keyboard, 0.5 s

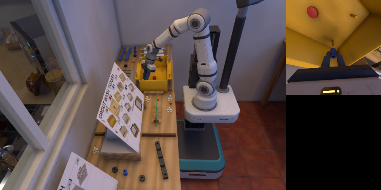R -48 868 1129, -28 94 -20, 55 -1 -83, 20. Base. Camera 964, -5 67 74, 100 8 0

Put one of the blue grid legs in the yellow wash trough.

> f7 x20
